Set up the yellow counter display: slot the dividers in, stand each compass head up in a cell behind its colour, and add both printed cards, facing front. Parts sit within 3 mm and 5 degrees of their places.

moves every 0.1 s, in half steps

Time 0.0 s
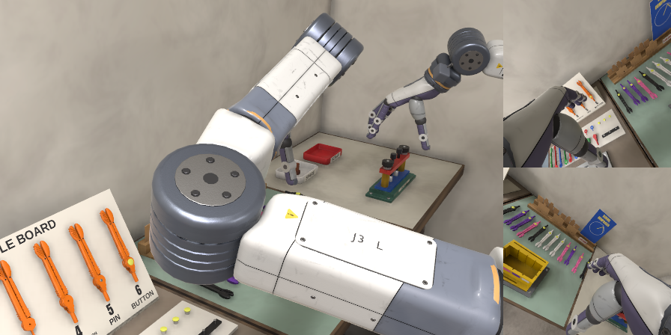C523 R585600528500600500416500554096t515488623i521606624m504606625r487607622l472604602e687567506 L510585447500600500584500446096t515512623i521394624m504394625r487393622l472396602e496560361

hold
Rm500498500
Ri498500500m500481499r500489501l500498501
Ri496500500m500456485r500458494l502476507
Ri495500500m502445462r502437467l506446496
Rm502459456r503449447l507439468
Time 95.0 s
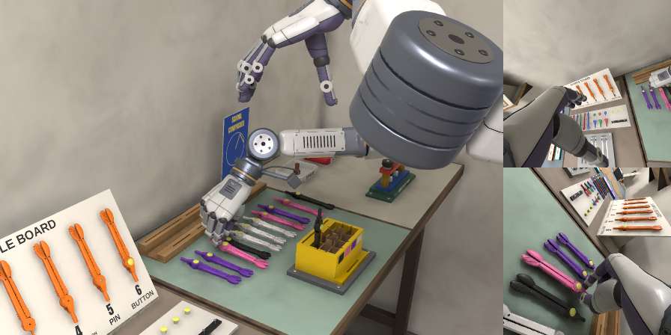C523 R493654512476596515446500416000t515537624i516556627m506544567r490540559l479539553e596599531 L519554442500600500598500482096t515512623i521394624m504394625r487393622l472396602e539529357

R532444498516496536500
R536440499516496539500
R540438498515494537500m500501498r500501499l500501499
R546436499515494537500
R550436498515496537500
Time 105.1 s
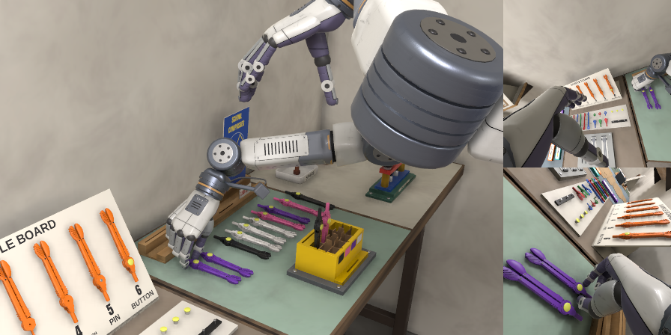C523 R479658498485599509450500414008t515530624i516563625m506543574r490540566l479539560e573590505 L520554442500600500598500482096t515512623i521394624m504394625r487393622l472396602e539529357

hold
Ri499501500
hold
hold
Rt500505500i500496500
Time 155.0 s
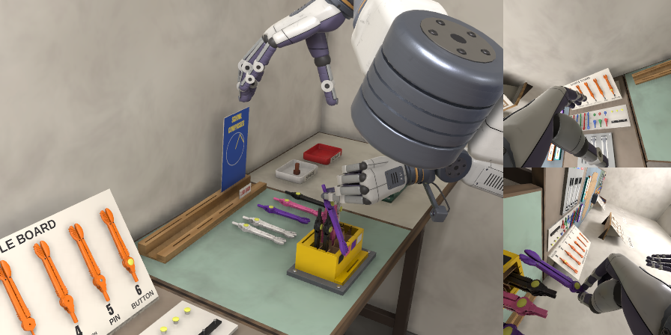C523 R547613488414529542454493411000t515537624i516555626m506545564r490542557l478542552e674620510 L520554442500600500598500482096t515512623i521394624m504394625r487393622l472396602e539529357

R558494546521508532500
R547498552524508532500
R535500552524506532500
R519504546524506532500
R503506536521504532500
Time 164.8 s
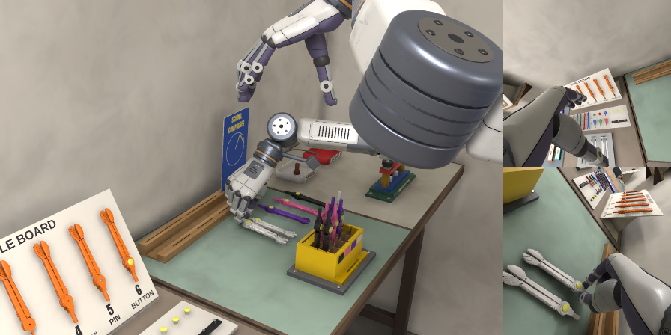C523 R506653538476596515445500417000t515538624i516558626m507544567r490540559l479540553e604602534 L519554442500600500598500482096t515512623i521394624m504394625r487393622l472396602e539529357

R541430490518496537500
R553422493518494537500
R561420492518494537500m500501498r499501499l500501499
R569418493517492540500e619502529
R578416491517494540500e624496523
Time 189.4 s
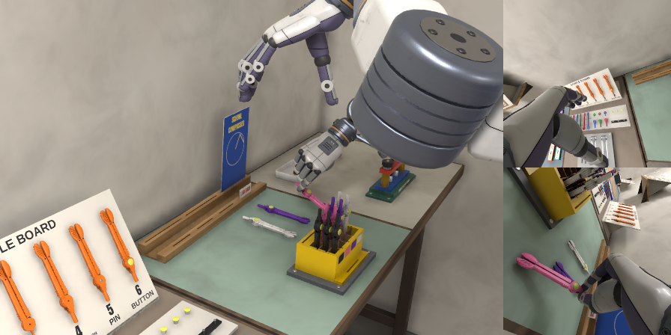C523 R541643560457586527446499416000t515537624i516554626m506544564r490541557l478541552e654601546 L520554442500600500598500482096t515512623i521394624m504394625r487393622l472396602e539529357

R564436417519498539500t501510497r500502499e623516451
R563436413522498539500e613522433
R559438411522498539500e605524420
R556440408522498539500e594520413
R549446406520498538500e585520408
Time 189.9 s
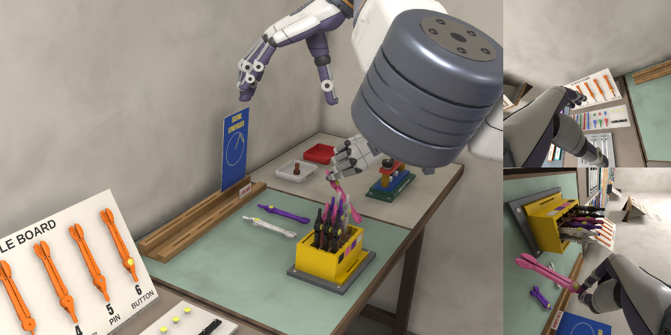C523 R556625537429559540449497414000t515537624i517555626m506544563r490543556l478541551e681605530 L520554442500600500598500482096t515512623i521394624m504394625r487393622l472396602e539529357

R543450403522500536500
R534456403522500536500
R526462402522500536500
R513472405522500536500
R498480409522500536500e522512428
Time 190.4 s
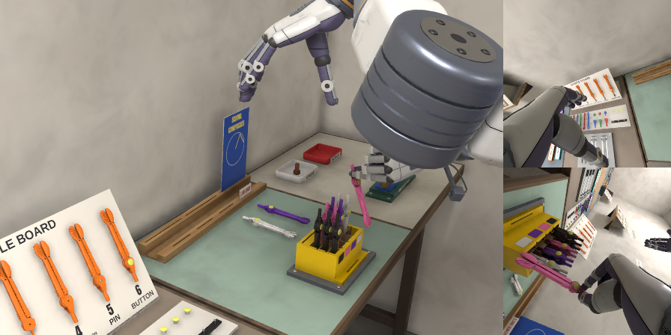C523 R563613514417526548449497414000t515537624i517555626m506544563r490543556l478541551e696609507 L520554442500600500598500482096t515512623i521394624m504394625r487393622l472396602e539529357

R485490415522500536500
R477496424522500536500
R475502435521498535500t502509497
R477506449521498535500
R483506467517498527500
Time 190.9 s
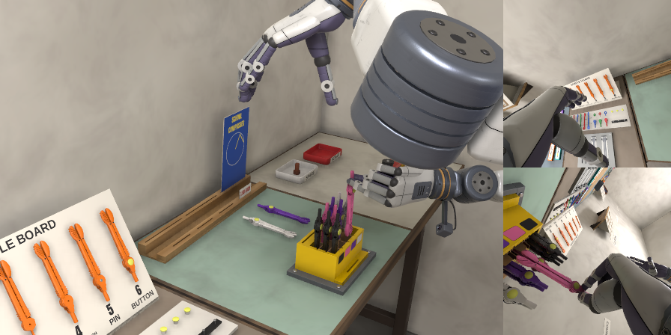C523 R558611496414491550450498414000t515537624i517555626m506544563r490543556l478541551e693612503 L520554442500600500598500482096t515512623i521394624m504394625r487393622l472396602e539529357

R492504484
hold
hold
hold
Rt502509497l501500501
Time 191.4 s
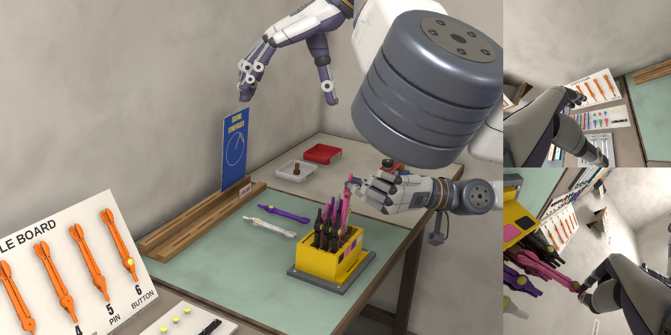C523 R557611494415484549450499413000t515537624i517555626m506544563r490543556l478541551e691612507 L520554442500600500598500482096t515512623i521394624m504394625r487393622l472396602e539529357

hold
hold
hold
hold
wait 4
R497498505493496495500
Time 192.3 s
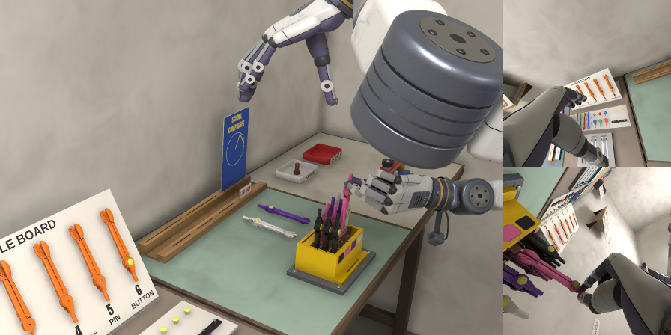C523 R557611494415484549450499413000t516537624i517555626m506544563r490543557l479541552e691612507 L520554442500600500598500482096t515512623i521394624m504394625r487393622l472396602e539529357

R492500509488492489500
R494514508490492490500
R495532504
R500552500499500498500
R500560500e484494531
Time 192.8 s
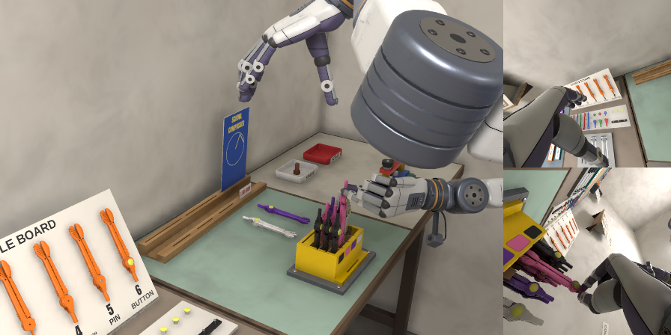C523 R556617495412491546454496411000t516537624i517555626m506544563r490543557l479541552e690611512 L520554442500600500598500482096t515512623i521394624m504394625r487393622l472396602e539529357

R500562500
R500558500
R500544500
R500528500
R500514500
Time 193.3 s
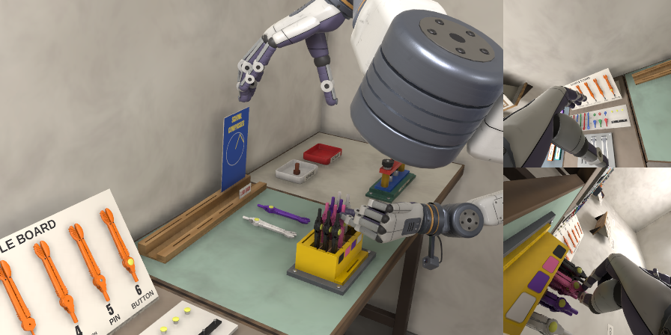C523 R556629495412491547453496412000t516537624i517555626m506544563r490543557l479541552e686610518 L520554442500600500598500482096t515512623i521394624m504394625r487393622l472396602e539529357

R500508500
R500504500
hold
hold
Rt501505499i501495499
Rt501500500i500499500
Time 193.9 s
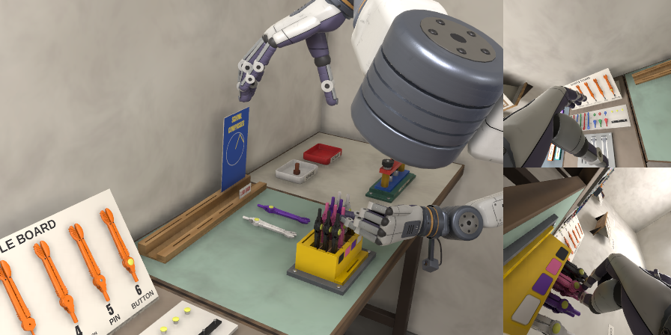C523 R556630495412491547453496412000t515537624i517555627m506544563r490543557l479541552e686610518 L520554442500600500598500482096t515512623i521394624m504394625r487393622l472396602e539529357

Rt500498500i500502500
Rt500496500i499504500
Rt500495500i498511500m500499503r500499502l500499502
Rt500495499i498512499m500500506r500498503
Rt500498500i499507499m500498505r500499503l500498505
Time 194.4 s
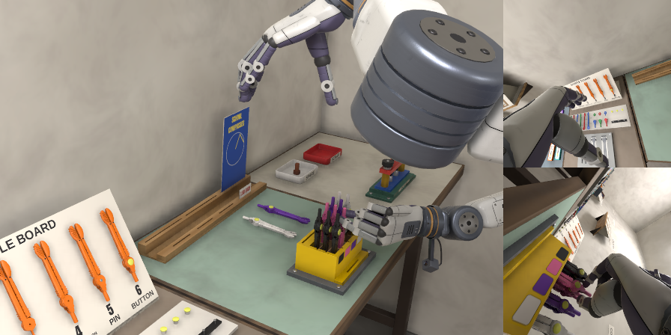C523 R556630495412492547453496412008t515531624i515564626m506544567r490542559l478540554e686610518 L520554442500600500598500482096t515512623i521394624m504394625r487393622l472396602e539529357

Rt500501500i500499499m500500506r500497504
R509498495m500500505r500497504l500499504
R525496487t500502500i500496499r500498503
R535488487496500495500m500500502r500500502l501500502
R533474493493498488500i500499500m500500501
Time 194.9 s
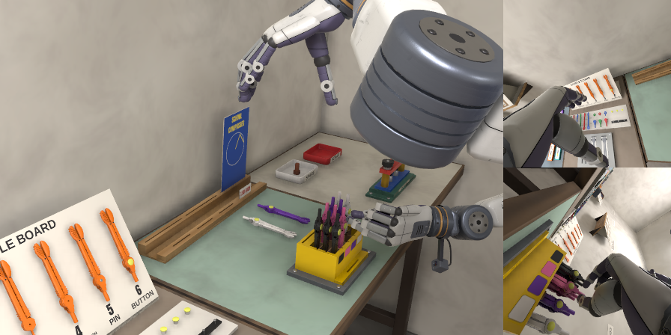C523 R561629493412494547453496412004t515533624i516561625m506543573r490539564l479539559e689609517 L520554442500600500598500482096t515512623i521394624m504394625r487393622l472396602e539529357

R523464509489498480500m500500501r500501501
R512460524485496476500r500501501
R499462537482496471500r500501501
R489464547480494470500r500501501
R480472558480492470500r500500501e482522491
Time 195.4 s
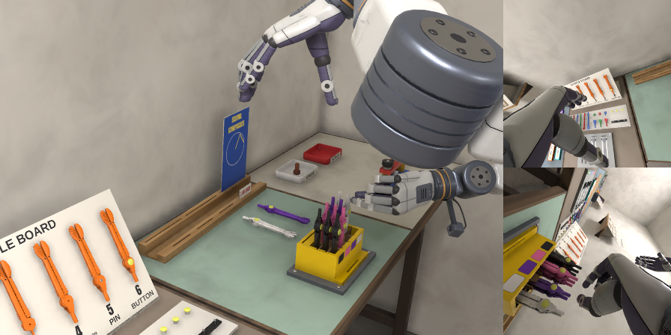C523 R562620501412520542456494410004t515533624i516561626m506543574r490540565l479539559e696606510 L520554442500600500598500482096t515512623i521394624m504394625r487393622l472396602e539529357

R471482565480492470500e458522524
R461494573479492468500e439518552
R454504579481494467500e427508578
R447514584482496465500
R443522585484496464500
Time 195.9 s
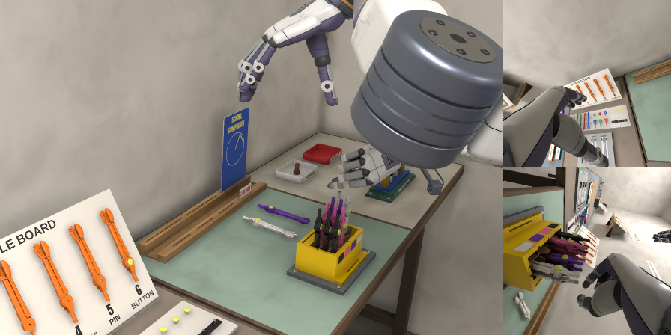C523 R552622519419549531459490409004t515533624i516561626m506543574r490540566l479539559e682609524 L520554442500600500598500482096t515512623i521394624m504394625r487393622l472396602e539529357

R440530585485498466500
R439538583487498465500
R438544582485500463500
R436546580487502462500e395482549
R436550580488504460500
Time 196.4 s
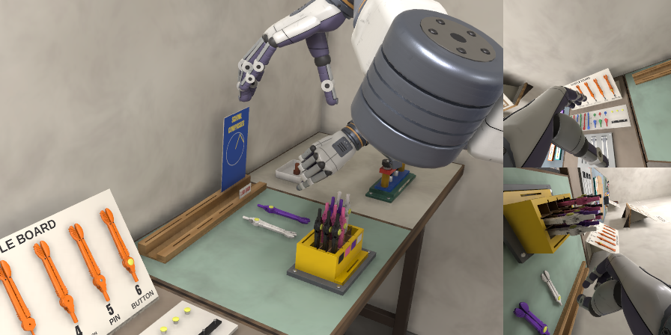C523 R537633539438575523457492410004t515533624i516561626m506543574r490540566l479539559e658604543 L520554442500600500598500482096t515512623i521394624m504394625r487393622l472396602e539529357

R438552576488506460500
R440554572487508459500
R442552568486508460500
R445550563487506462500
R450546556488506463500
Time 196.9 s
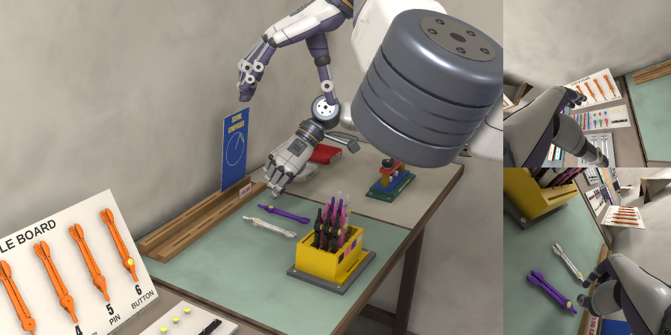C523 R525646556468593515450497413004t515533624i516561626m506543574r490540566l479539559e629601546 L520554442500600500598500482096t515512623i521394624m504394625r487393622l472396602e539529357

R457540548488506466500
R466532541489504470500
R477522526492502481500
R490510513497502490500
hold
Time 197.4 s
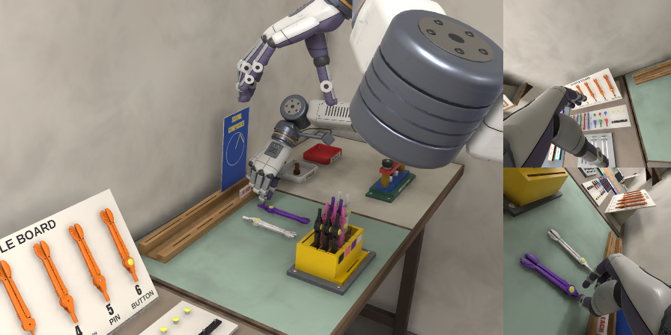C523 R519652562486599509448500415004t515533624i516561626m506543574r490540566l479539559e606594542 L519554442500600500598500482096t515512623i521394624m504394625r487393622l472396602e539529357

hold
hold
R500512500t500497500i500503500
R500524503
R501528502
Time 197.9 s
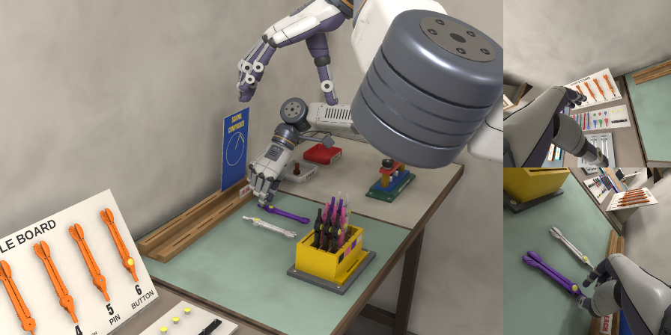C523 R520655563486599509448500415008t515530624i516563626m506544574r490540566l479539559e605594542 L520554442500600500598500482096t515512623i521394624m504394625r487393622l472396602e539529357

R500524500
R500518500
R500514500
hold
hold
Ri499501500
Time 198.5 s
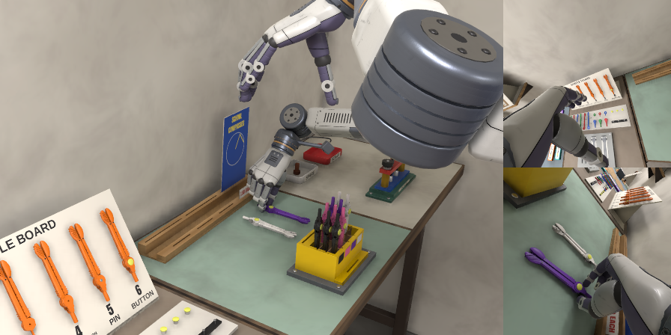C523 R520658563485599509448500415008t515530624i515563625m506544574r490540566l479539559e604594541 L520554442500600500598500482096t515512623i521394624m504394625r487393622l472396602e539529357

hold
Ri499502500
Rt500506500i500496500
Rt500505500
Rt500506500
Rt500505500i501494500
Rt500505500i501494500
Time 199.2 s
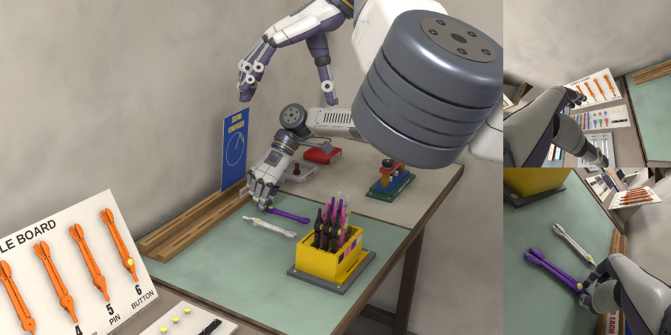C523 R519658562485599509448500415001t515536625i515560626m506544574r490540566l479539559e604594541 L520554442500600500598500482096t515512623i521394624m504394625r487393622l472396602e539529357

Rt500505500i501493500
Rt501502499i501495498
Rt501506498i502491497m500500499r500500499l500500499
Rt501508497i502489496m500500497r500500497l500500497
Rl501500497
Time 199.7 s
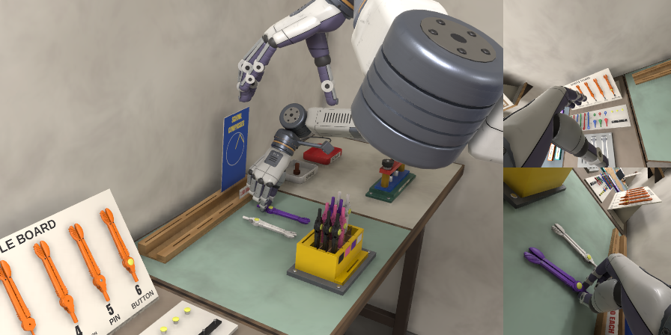C523 R519658562485598509448500415000t515538624i516558626m506544573r490540565l479539558e604594541 L520554442500600500598500482096t515512623i521394624m504394625r487393622l472396602e539529357

Rt500508497m500500497r500500497
Rm500500497r500500497l501501497
R503504503m500500497
R501500502t501508498m500500497r500500497l500500498
R507490499504500505500m500500497r500500497l500500498
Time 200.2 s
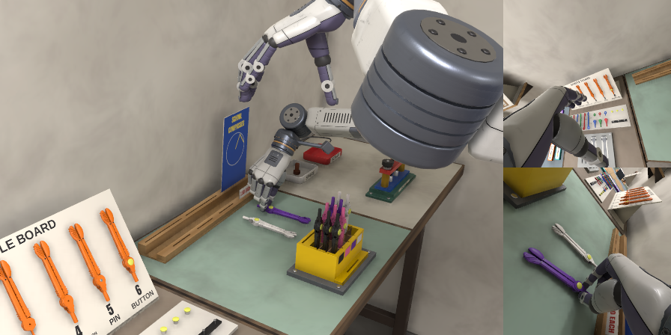C523 R519658563485599509448500415000t515538624i516558626m506544568r491540560l479540554e604594541 L520554442500600500598500482096t515512623i521394624m504394625r487393622l472396602e539529357

R520476489510500515500
R535460477516500526500m500500497r499501498
R549450465518500532500l500501499
R557444456519500536500
R565440447520500538500m500501498r500502499l500501499
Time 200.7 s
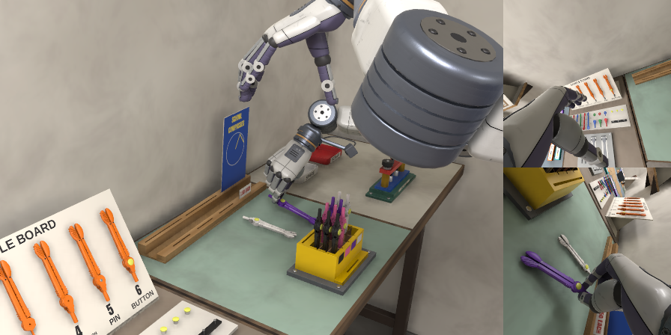C523 R527649557466592521447500415000t515538625i516557626m507544565r490540557l479541552e631601546 L520554442500600500598500482096t515512623i521394624m504394625r487393622l472396602e539529357

R570438440520498538500
R575434434520498538500
R578434428520498538500e634490487
R579436426520498538500e628500468
R577438424520498538500e622512447
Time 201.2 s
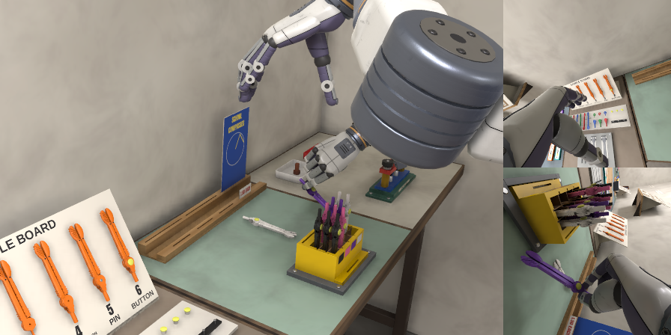C523 R544632541440572536448499414000t515538625i516557626m507545563r490542557l478541552e665599545 L520554442500600500598500482096t515512623i521394624m504394625r487393622l472396602e539529357

R573440425520500538500
R569444423520500538500
R565450421522500539500
R556454420522500539500
R546462424522500536500
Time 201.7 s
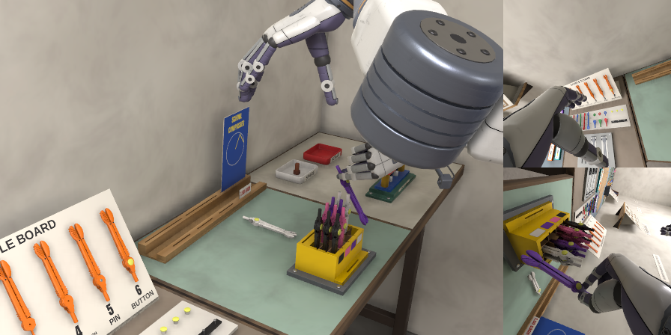C523 R560618523422542546449498414000t515538625i516557626m507545563r490542557l478541552e690603525 L520554442500600500598500482096t515512623i521394624m504394625r487393622l472396602e539529357

R533470427522498536500
R517480432522498536500
R507488435520500538500
R496494444520500538500
R491500451520498538500
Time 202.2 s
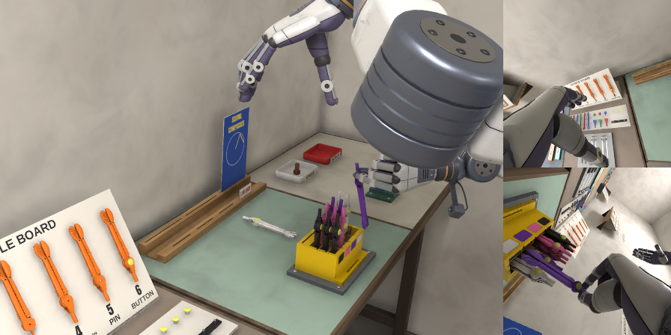C523 R564611506414507551449498414000t515538625i516557626m507545563r490542557l478541552e699604509 L520554442500600500598500482096t515512623i521394624m504394625r487393622l472396602e539529357

R487502462522498536500
R487504472517498530500
R491502486510500518500
hold
R500500500
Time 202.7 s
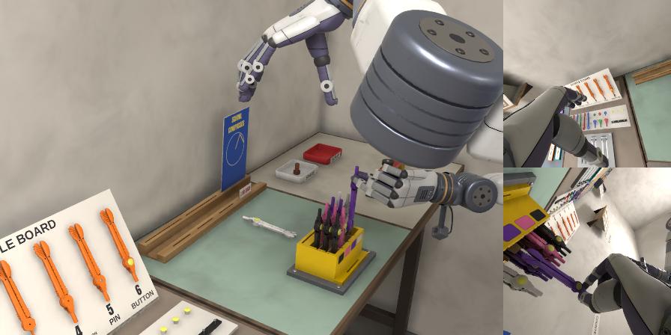C523 R562611500415483550450498414000t515538625i516557626m507545563r490542557l478541552e696607510 L520554442500600500598500482096t515512623i521394624m504394625r487393622l472396602e539529357

hold
Rt502509497i501491497l501500501
hold
hold
hold
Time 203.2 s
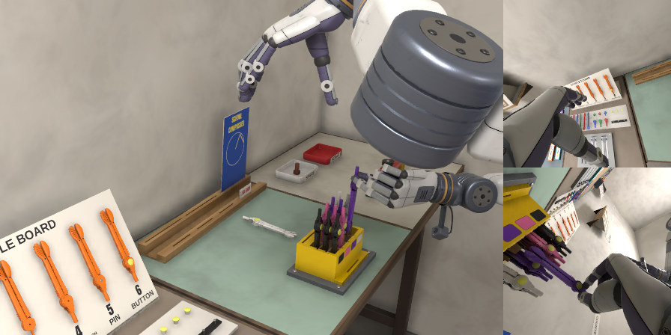C523 R562611500415483550450498413000t516538624i516557626m507545563r490542557l479541552e696607510 L520554442500600500598500482096t515512623i521394624m504394625r487393622l472396602e539529357

Rt501508497
hold
hold
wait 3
R497504505502500496500
R492510509502500493500
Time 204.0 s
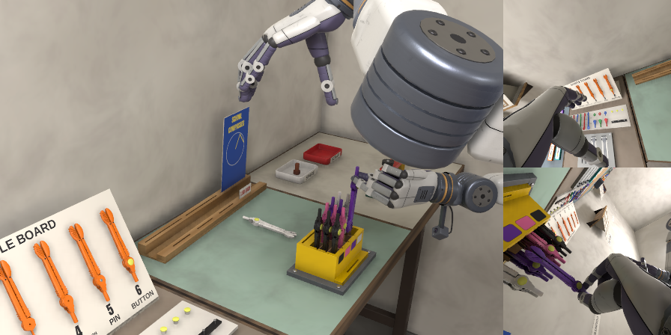C523 R561611501415484550450499413000t516538624i516557626m507545563r490542557l479541552e696607510 L520554442500600500598500482096t515512623i521394624m504394625r487393622l472396602e539529357

R494522508
R497536503e493500511
R500552500e490500513
R500560500e487504513
R500564500e486506511
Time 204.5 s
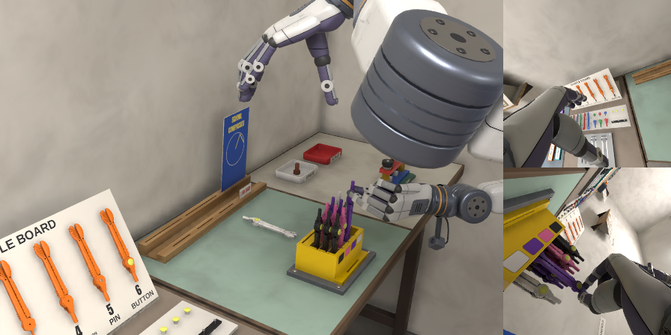C523 R561621502414486549450501413000t516538624i516557626m507545563r490542557l479541552e693607513 L520554442500600500598500482096t515512623i521394624m504394625r487393622l472396602e539529357

R500558500e486508509
R500542500e489506506
R500528500e493504504
R500514500e496502501
R500510500e497502500
